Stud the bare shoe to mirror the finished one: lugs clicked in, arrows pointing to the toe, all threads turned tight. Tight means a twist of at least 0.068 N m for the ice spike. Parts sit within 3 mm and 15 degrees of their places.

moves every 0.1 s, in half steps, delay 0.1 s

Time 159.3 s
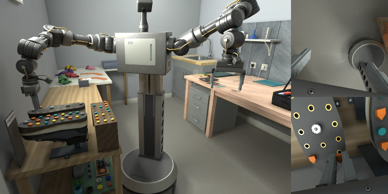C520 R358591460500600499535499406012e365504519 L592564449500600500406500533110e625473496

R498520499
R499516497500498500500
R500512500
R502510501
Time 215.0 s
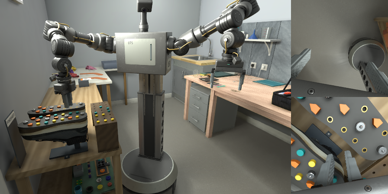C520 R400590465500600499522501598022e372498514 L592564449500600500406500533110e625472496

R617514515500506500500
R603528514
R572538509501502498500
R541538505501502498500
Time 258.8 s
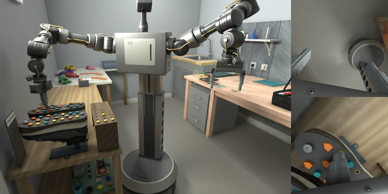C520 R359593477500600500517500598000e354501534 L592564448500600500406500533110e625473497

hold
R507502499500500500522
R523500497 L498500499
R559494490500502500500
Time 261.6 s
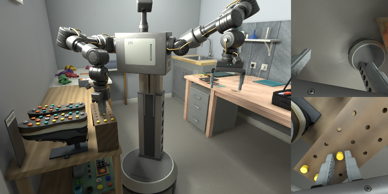C520 R441602463500600500526500597022e396507496 L592564449500600500406500533110e625473497

hold
hold
R499500502
R499498502
R497488501
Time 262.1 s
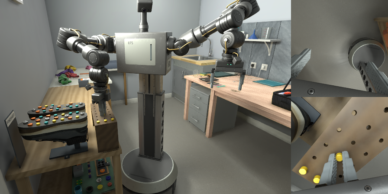C520 R441603463500600500526500597013e397508496 L592564449500600500406500533110e625473497

R495472502
R475448507
R450434516
R418440524
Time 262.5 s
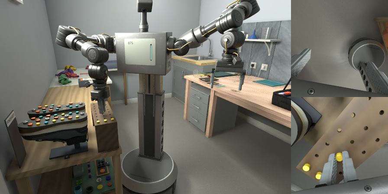C520 R439598464500600500526500597013e394504498 L592564449500600500406500533110e625473497

R393460531
R381480534
R379496533
R380504531
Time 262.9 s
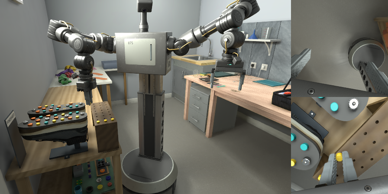C520 R420589470500600499526500597013e378497509 L592564449500600500406500533110e625473497

R382504532e430498568
R381504534e435498570
R384504533e442500569
R388504533
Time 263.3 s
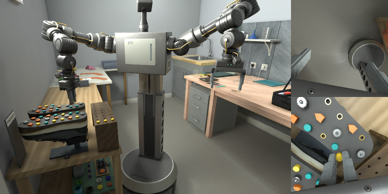C520 R395589476501600500526500597013e363497523 L592564449500600500406500533110e625472496

R401502527
R433502519
R463502510
R488500503
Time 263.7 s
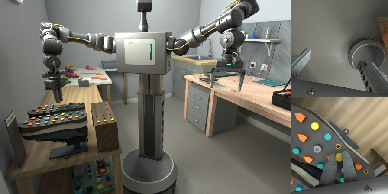C520 R376590482501600500526500597013e354499534 L592564449500600500406500533110e625473496

hold
hold
R500500500
hold
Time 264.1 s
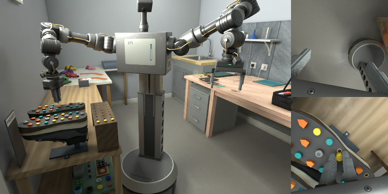C520 R374590482500600500526500597013e354499535 L592564449500600500406500533110e625473496

R500506500
R500514500
R500520500
R499522502
R499520502
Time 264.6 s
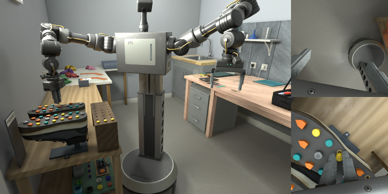C520 R374593482500600500526500597013e354500535 L592564449500600500406500533110e625473496

R498514499
R500510500
hold
hold
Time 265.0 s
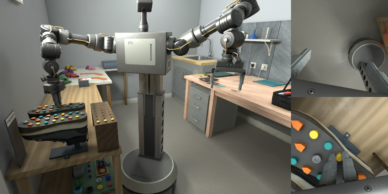C520 R374596482500600500526500597013e354502534 L592564449500600500406500533110e625473496

hold
R498504499500500500510
R498504499500500500505
hold
R500500500
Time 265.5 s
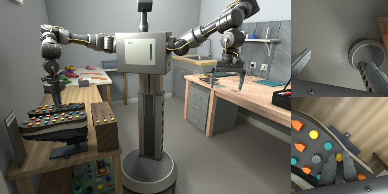C520 R374596482500600500526500597021e354502534 L592564449500600500406500533110e625473496

R500490500 L500500500
R502480501
R502480501
R502488501500500500482
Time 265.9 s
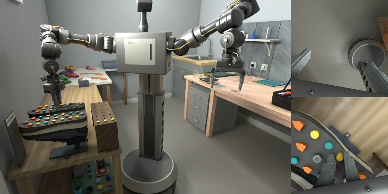C520 R374594482500600500526500597018e354501535 L592564449500600500406500533110e625473496

hold
hold
R497502501
R499504502
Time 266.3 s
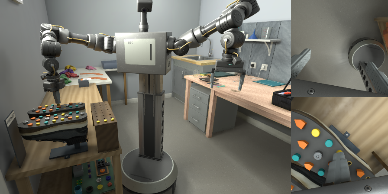C520 R374593482500600500526500597000e354501535 L592564449500600500406500533110e625473496

R500510500
R500516500
R500526500
R500538500
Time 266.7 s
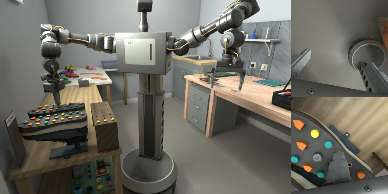C520 R374594482500600500526500597000e354501535 L592564449500600500406500533110e625473496

R500540500
R497534501
R497512501503500497500
R499490502
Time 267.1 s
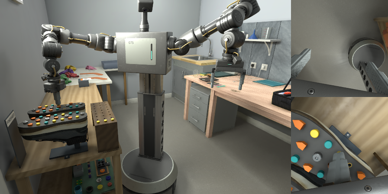C520 R374594482499600498526502597000e354502534 L593564450500600500406500533110e625473496

R499486502
hold
R503494503
hold
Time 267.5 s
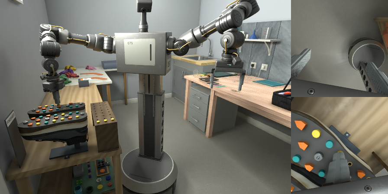C520 R374593482500600500526500597000e353501535 L592564448500600500406500533110e625473496

hold
R506500492500502500522
R519498486
R552494470500506500500e528490460
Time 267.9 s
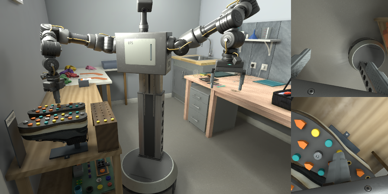C520 R375593482500600500526500596003e354501535 L592564449500600500406500533110e625473497

R581492454500508500500e546490437
R603490437500512500500e565492419
R612492431500512500500e573498416
R617492430500514500500e581498417
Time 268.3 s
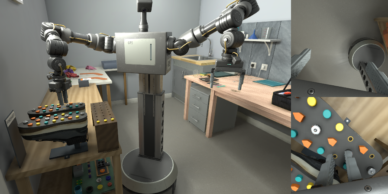C520 R389591473500600500532500595022e362499523 L592564449500600500406500533110e625473496

R616492432500514500500
R616494432498514499500
R616496432498512499500
R614498431500512500500
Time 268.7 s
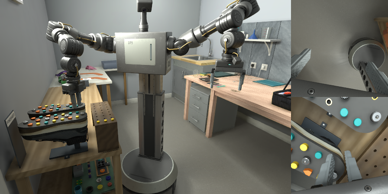C520 R412590459500600500541500591022e381499507 L592564449500600500406500533110e625472496

R609502433500512500500
R591516445500510500500
R567528461498508499500
R535538480
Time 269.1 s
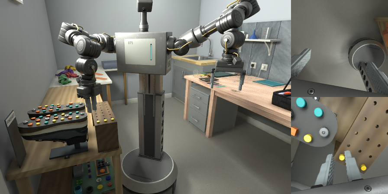C520 R434590446500600500548500588022e403502495 L592564449500600500406500533110e625472496

R510536491
R499524497
hold
R500500500
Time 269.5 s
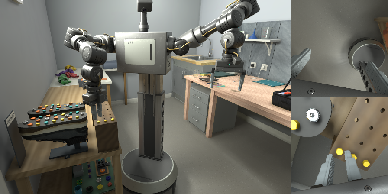C520 R439597443500600500550500587022e408508492 L592564449500600500406500533110e625472496

hold
hold
R499512502
R497522501
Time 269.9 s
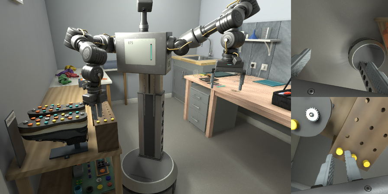C520 R439597443500600500550500587022e408508492 L592564449500600500406500533110e625473496

R499528502
R500522500
R500516500
R500508500500500500478
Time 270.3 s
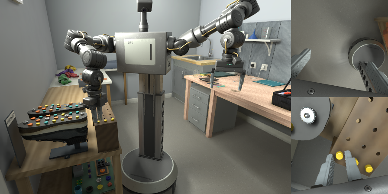C520 R439602443500600500550500587022e408511492 L592564449500600500406500533110e625473496

R500504500
hold
hold
R500498500
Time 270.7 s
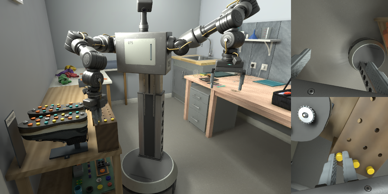C520 R439603443500600500550500587013e408512491 L592564449500600500406500533110e625473496

R499486502
R498470504
R486444512
R468428523e463442521
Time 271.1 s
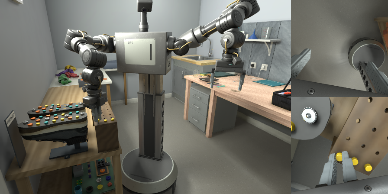C520 R439599443500600500550500587012e408510492 L592564449500600500406500533110e625473496

R439434541e434430537
R413454561e411440551
R397476573
R393494576
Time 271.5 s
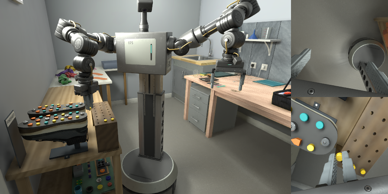C520 R426587453500600499550501587012e395498499 L592564449500600500406500533110e625473496

R391502577
R393504576
R395506577
R398508576
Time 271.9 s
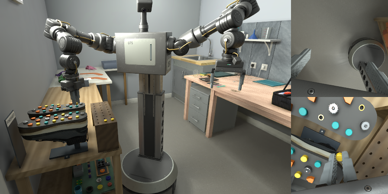C520 R404588468501600499550500587012e373496513 L592564449500600500406500533110e625473496

R402510571
R412512563
R438510543e463502552
R466504524
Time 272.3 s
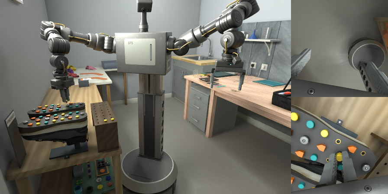C520 R385590482501600499550500587012e358497530 L592564449500600500406500533110e625473497

R490500509
R499500502
hold
hold
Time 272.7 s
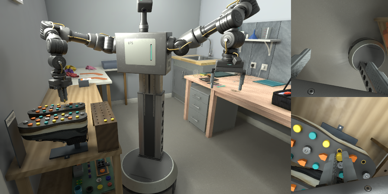C520 R382590484500600500550500587012e355497534 L592564449500600500406500533110e625473497

hold
R499510502
R500518500
R500522500
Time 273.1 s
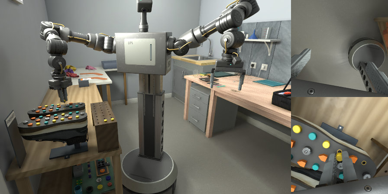C520 R382592484500600500550500587012e355498533 L592564449500600500406500533110e625473497

R498520499
R498518499
R500512500
R499506502
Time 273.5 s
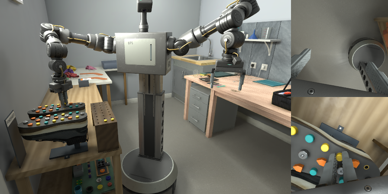C520 R382595484501600500550500587012e355500533 L592564449500600500406500533110e625473497

hold
hold
R500504500500500500510
R500506500500500500505
R500504500
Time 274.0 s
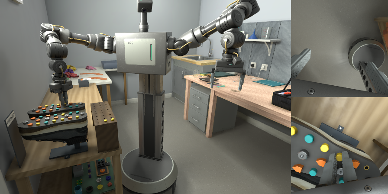C520 R382595484500600499550500587012e355501533 L592564449500600500406500533110e625473497

R498498499
R500488500
R499482502
R502482501
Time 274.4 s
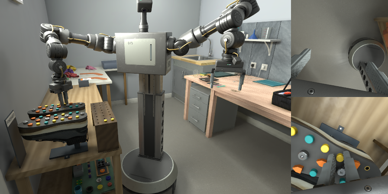C520 R382595484500600500550500587017e355500533 L592564449500600500406500533110e625473497

R502488501500500500483
hold
hold
R500502500
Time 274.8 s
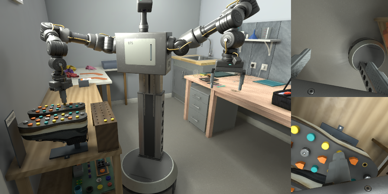C520 R382593484500600499550500587000e355499533 L592564449500600500406500533110e625473497

R500504500
R500510500
R500516500
R500526500
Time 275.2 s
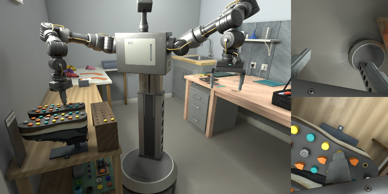C520 R382594484500600499550500587000e355500533 L592564449500600500406500533110e625473497

R500538500
R500538500
R497534501
R497512501
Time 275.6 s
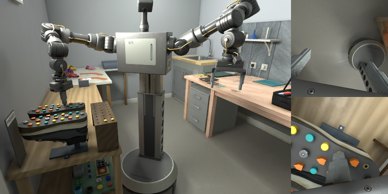C520 R382594484499600498550502587000e355501532 L593564450500600500406500533110e625473496

R497490501
R499486502
hold
R503494503
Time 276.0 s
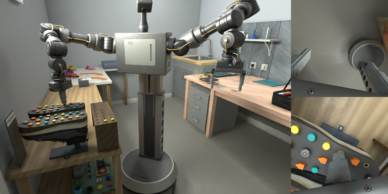C520 R382593483500600500550500587000e355499533 L592564448500600500406500533110e625473497

hold
hold
hold
hold
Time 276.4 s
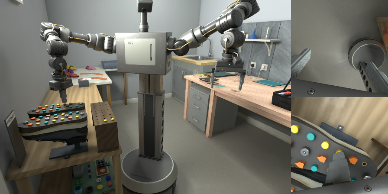C520 R383592484500600499550500587000e355499533 L592564449500600500406500533110e625473497

R497502501
hold
hold
hold
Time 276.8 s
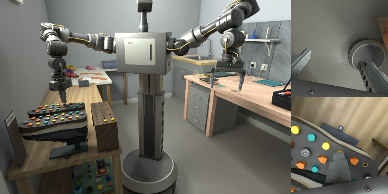C520 R382593484500600499550500587000e355499533 L592564449500600500406500533110e625473497

R501498498500502500522
R506494496
R525488487500506500500
R549486473500510500500e529486462
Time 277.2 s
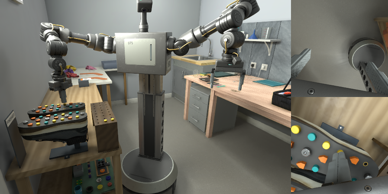C520 R382592483500600499551500586006e355499533 L592564449500600500406500533110e625473497

R581488454500518500500e552486435
R602492439500524500500
R616496432500526500500
R618498433500526500500
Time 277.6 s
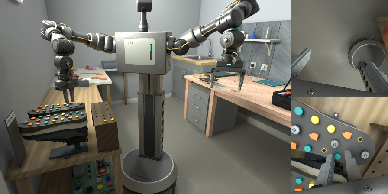C520 R397590475500600499560500580022e364497522 L592564449500600500406500533110e625472496

R617500435500526500500
R615500434500528500500
R615506434500526500500
R616514432498526499500
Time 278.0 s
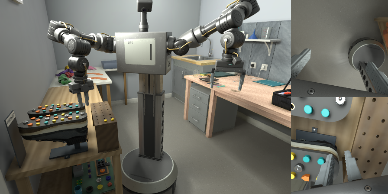C520 R420590462500600500574500567022e383499505 L592564449500600500406500533110e625472496

R607528437498524499500
R595536445498522499500
R564532462500516500500
R535522478498508499500
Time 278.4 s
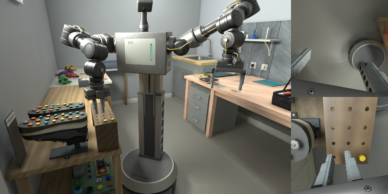C520 R443595449500600500585500553022e406505493 L592564449500600500406500533110e625472496

R510510491
hold
R497500501
R499500502500500500500
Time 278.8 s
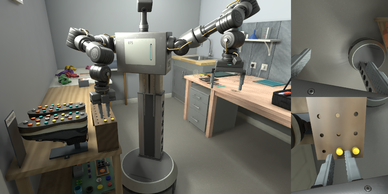C520 R447598446500600500587500550022e411508491 L592564449500600500406500533110e625472496

R500500500
hold
R500506500
R499516502
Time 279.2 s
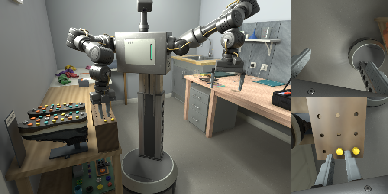C520 R447598446500600500587500550022e411508491 L592564449500600500406500533110e625472496

R499524502
R500524500
R501518498
R500512500
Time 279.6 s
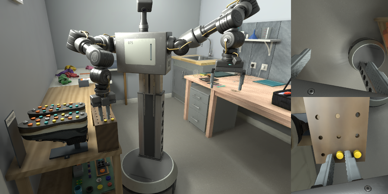C520 R447602446500600500587500550022e411511491 L592564449500600500406500533110e625473496

R499508502
hold
R500500500
R500498500500500500478
